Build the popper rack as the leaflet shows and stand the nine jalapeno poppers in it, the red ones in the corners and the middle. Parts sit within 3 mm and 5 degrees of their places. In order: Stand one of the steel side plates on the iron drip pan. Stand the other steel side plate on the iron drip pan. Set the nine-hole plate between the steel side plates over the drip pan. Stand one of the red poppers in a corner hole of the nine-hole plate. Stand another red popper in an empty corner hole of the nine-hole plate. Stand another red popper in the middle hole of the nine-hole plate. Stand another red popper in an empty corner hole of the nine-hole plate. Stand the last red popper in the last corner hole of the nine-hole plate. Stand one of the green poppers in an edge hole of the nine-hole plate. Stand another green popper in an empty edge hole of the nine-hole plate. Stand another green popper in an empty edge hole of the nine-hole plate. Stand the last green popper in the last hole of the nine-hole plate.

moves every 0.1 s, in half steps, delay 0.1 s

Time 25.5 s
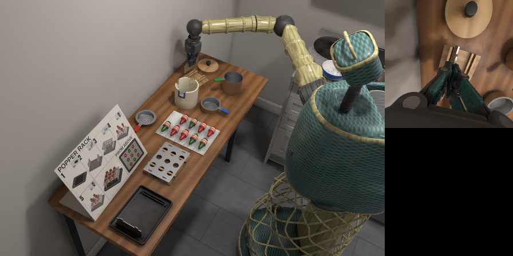C547 R524833688500600500574500433002e644771691

R488420428499512498500
R482438407499516498500
R480464394500518500500
R480482390500520500500
R479494388499520498500
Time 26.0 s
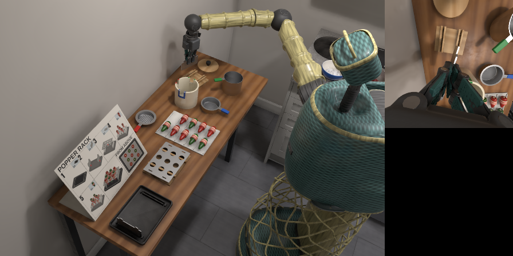C547 R519817667500600501564501423002e637761689

R477500389499520498500
R476502390498520501500e462474485
R477504393498520501500e462480485
R479506397498520501500
R478506400498520501500
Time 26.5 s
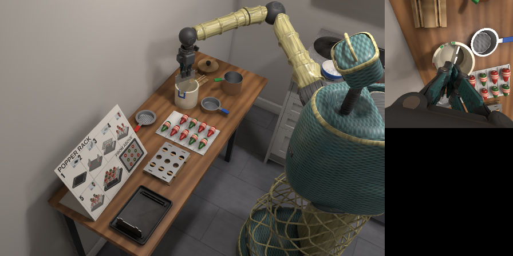C547 R514816635501600502548501412002e623748683

R479506401496520502500
R479508406496520502500e446466466
R480508408496520500500e439466461
R478506400497520499500e436464455
R477500389500520500500e432462446
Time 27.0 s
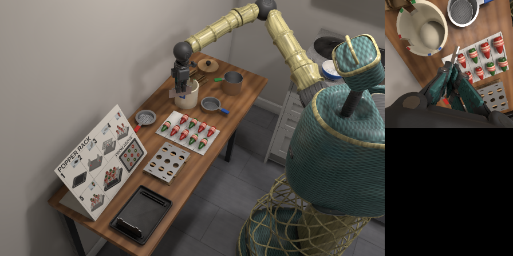C547 R508817608501600500530500405002e607736673

R479498383501520502500e432462442
R480498385498520501500e434466441
R480500390498520501500e436466437
R479502397498520501500e436470431
R478504395498520501500e437474428
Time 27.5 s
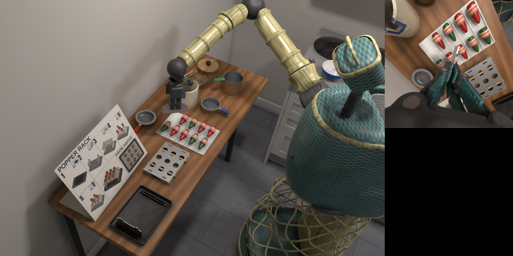C547 R502818577501600501512501401002e588725656

R478500391498520501500e438476426
R479498388498520501500e439478420
R478500391498520501500e442480417
R477502393500520500500e444484416
R477502391500520500500e447486412
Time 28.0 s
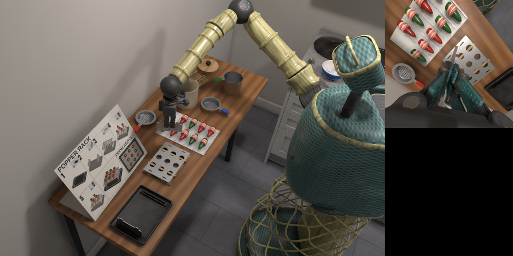C547 R496818547501600501493501400002e570718634

R478500391498520501500e450488411
R481498391499520503500e456490413
R481500391499520503500e458494409
R479502392498520501500e461498406
R478500391498520501500e463500405
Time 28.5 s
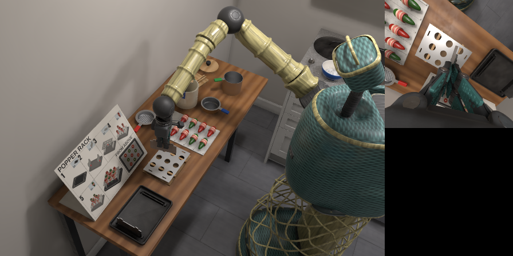C547 R490819518501600501473501404002e557715609

R479500392500520500500e467502405
R480504394500520500500e469508404
R479518397499518503500e470516406
R480536403499518503500e472526409
R485562423498514501500e472538423
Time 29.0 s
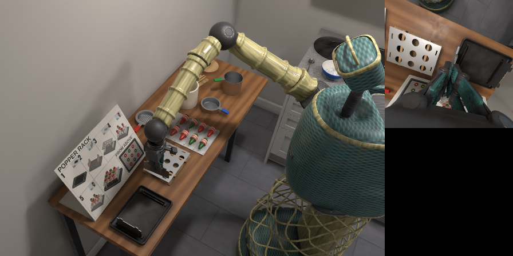C547 R484822488501600501456501410002e547717582

R489580445498510501500e471546441
R492580469498506501500e477542462
R497570488e483534479
R499550498e489524492
R500528500e495514498
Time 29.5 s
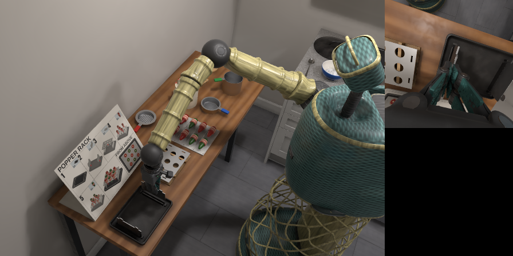C547 R482842477501600500450501414002e540728567

R501512502e497508504
hold
hold
hold
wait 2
R501498502
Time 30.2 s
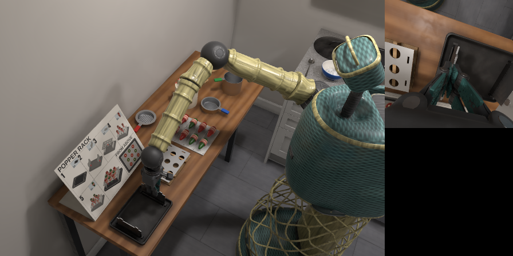C547 R482844477501600500450501413002e539730566

R500498504
hold
R500500500
hold
hold
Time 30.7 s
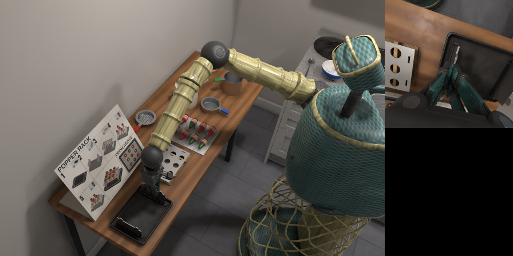C547 R482844478501600500450501413002e539730567

R500506500501502502500
R502514499
R501520497
R501522497
R500518500
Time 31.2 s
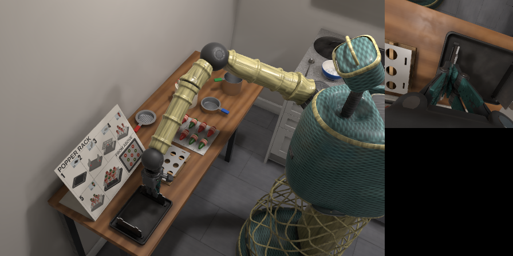C547 R482848478501600501449501414002e539731565

R500512500
R500506500
hold
hold
hold
R502500499500500500518
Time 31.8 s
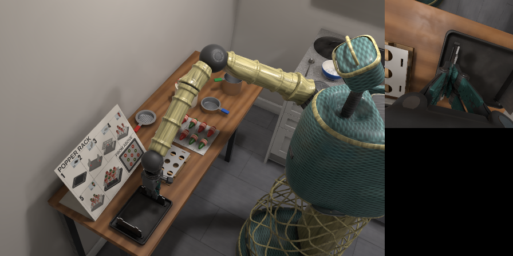C547 R482851478501600501449501414002e538733565

hold
hold
hold
hold
hold
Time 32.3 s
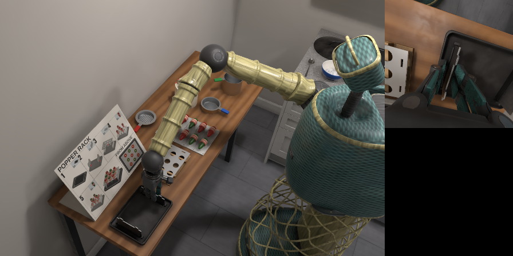C547 R482851478501600501449501414024e538733564

hold
hold
hold
hold
R500482500498500496500e501500515
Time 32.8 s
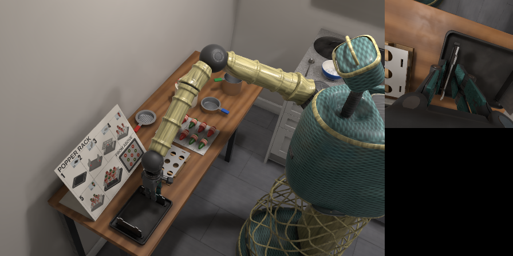C547 R482851478501600501449501414024e538733564

R503462505495500494540e502496528
R506446530491500486540e505494557
R513444558489500481540e508498585
R517464585488500479540e511506606
R521490603488500479536e513518614
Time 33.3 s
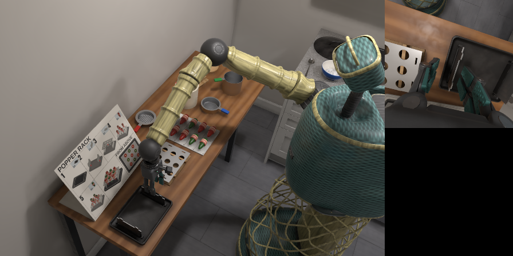C547 R484839486511599493449500414071e540732583

R522502609489500481500e516524612
R522506605490498480500e519528604
R518522583491498482500e511538579
R513536554492500484500e502544550
R506538526494500487500
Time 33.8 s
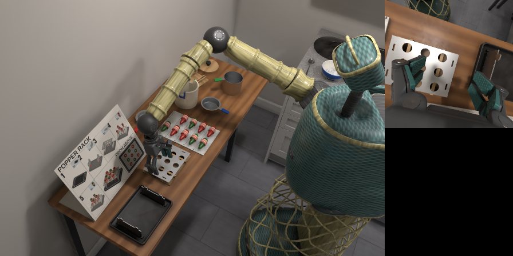C547 R489841511526595484450499414100e544738605

R503528507
R502514499
hold
hold
R498500501499500498500
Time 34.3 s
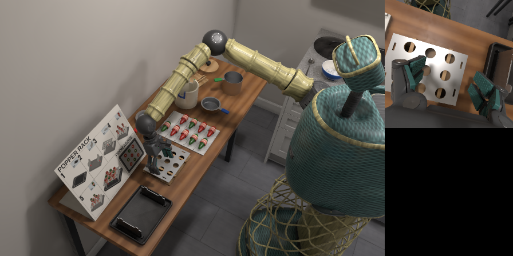C547 R490847514532593481450500414100e543744608

hold
hold
R502498499
hold
hold
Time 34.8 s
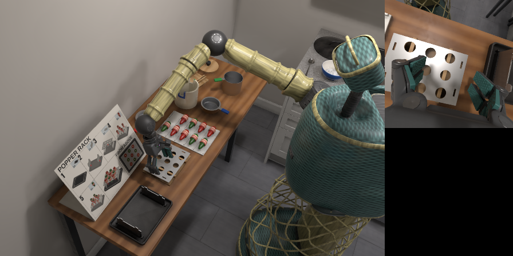C547 R489847514532593481450500414100e543744608

hold
R504512498
R507524497
R506530495500498500500
R505530496
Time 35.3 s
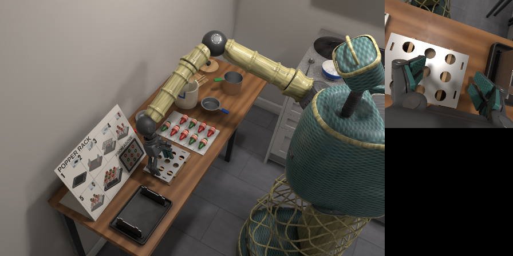C547 R490850514532593481450500414100e542746607

R505526497e495516498
R504518498e496516500
R502510499
hold
hold
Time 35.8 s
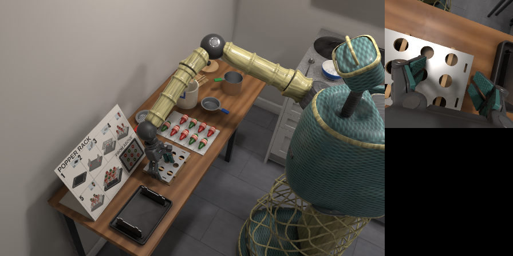C547 R491856513532593481450500413100e541749607

R502498499503500501460
R500498500503500501460
R499500498500500500460
R500500500500500500490
R500500500500500500490
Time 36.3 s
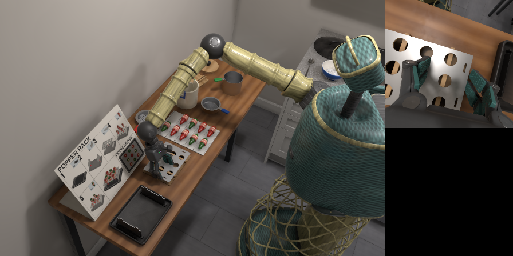C547 R491856513532593482450500413085e541748606

R500500500500500500490
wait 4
R502484499
R500464496
R497432488e507470497
R491410473e506462484
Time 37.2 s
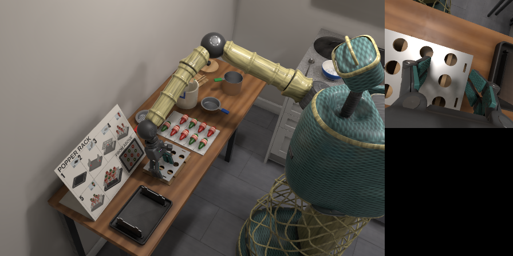C547 R491851513532593481450499413085e543745607

R479418448e494468456
R470440424e482484431
R463470409e474502413
R461486401e471512403
R462496398e474520399
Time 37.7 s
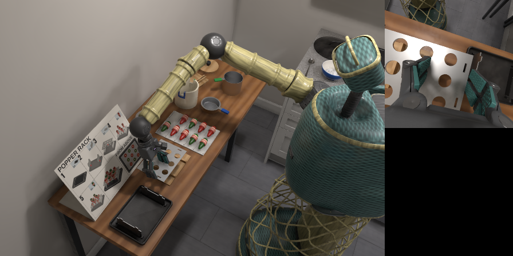C547 R484835497532593482451500413085e539741594

R460498399503502501500e479522397
R461498401e483526395
R461498401e486532393
R461498401
R464502406
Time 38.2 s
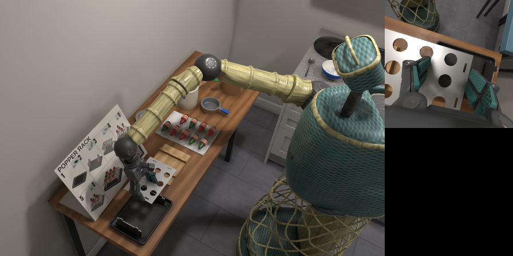C547 R472835467533593482450501413085e533751558

R470510424
R478520446
R488522475501502502500
R497520495
R500508504
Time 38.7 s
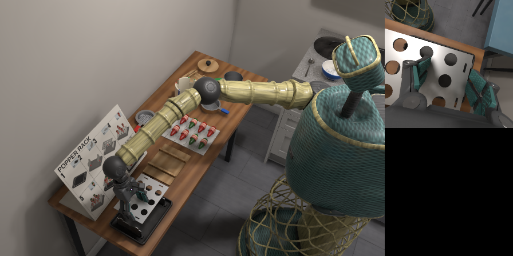C547 R466839452532593482450501414085e533758543

hold
R498498501
hold
hold
R504498494e500508496
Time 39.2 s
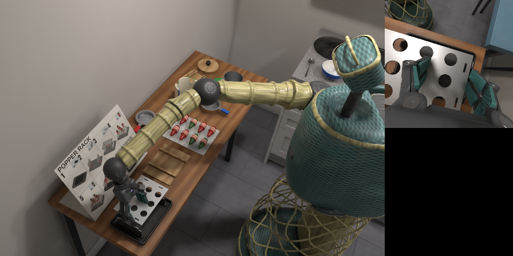C547 R466841452532593482449500414085e533759543

R503498483
R505502473
R506506471
R504508480
R501506493500500500500
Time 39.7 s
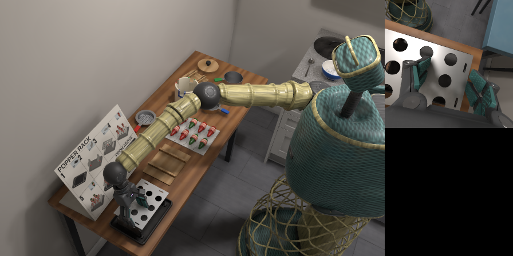C547 R467842447532593482449500414085e533761538

R502508499
R500510500
R497506495
R497504490
R497504488
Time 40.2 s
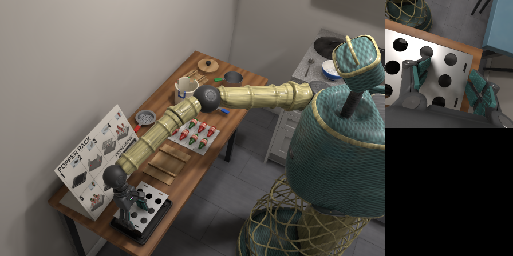C547 R466844445532593482449500414085e533763536

R495504489
hold
R500502500
R504500503502500499500
R505500506
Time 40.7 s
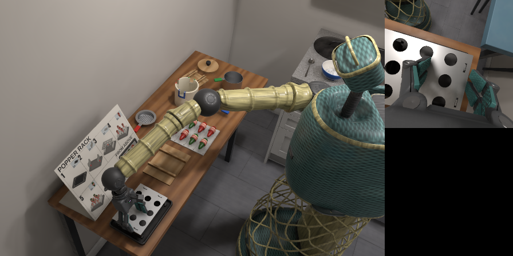C547 R465846444532593481449500414085e533765534

R503498505504500498500
hold
R501496502
hold
hold
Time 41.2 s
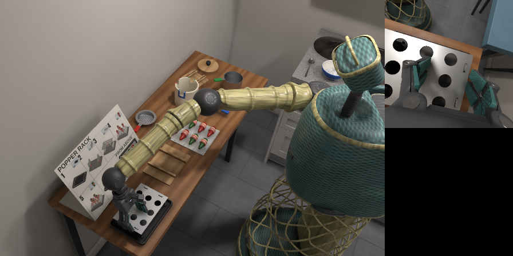C547 R466846444532593482449501414085e533765534

hold
R501500502
R503506501500500500515
hold
hold
hold
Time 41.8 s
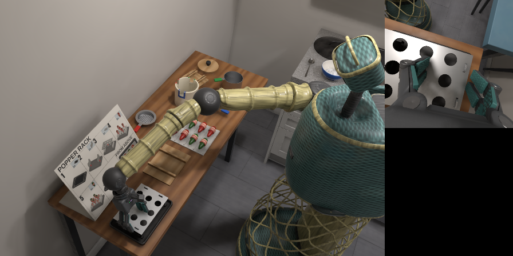C547 R466847445532593482449500414098e533765535

R500502500
hold
hold
hold
R498484501
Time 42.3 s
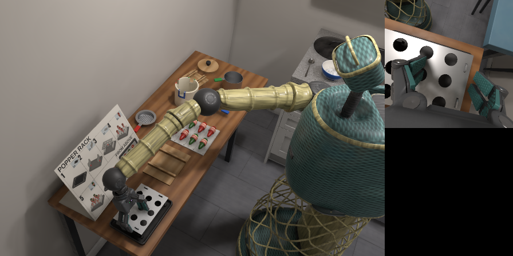C547 R466847445532593482449501414100e533766534

R497464504500502500500
R500438509495512498500e499464538
R505424520489522496460e495450573
R515436549486528498460e494438616
R529462575485530496460e499444649
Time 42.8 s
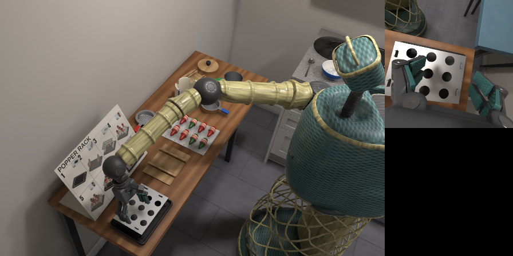C547 R466833448531592474440497420097e533758542

R537482591484530494460e505460662
R541494598484528494475
R541500598486526494500
R541500598486526494500e531480643
R542502600487526495500e537490642
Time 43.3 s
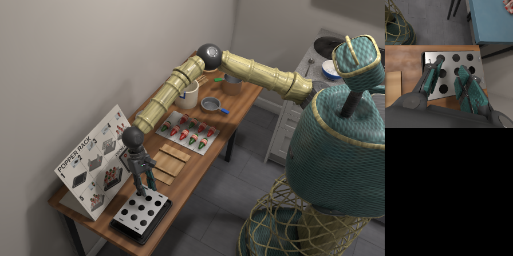C547 R477830473524586454421490440038e536746583

R542504602487528495500e545494638
R542502600487528495500e550498631
R541500598487526495500
R541502598487526495500
R541502598487526495500e566510615
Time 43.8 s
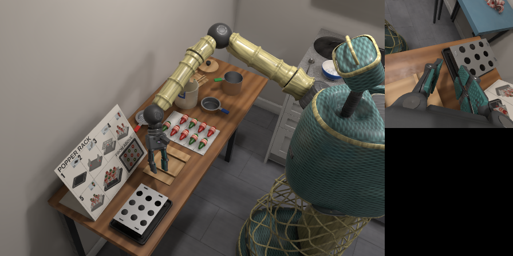C547 R488831500512578439407486465038e549743620

R541502598487526495500e574512613
R541504598487526495500e577516605
R540502596488526494500e585516603
R540502596488526494500
R540502596487524495500
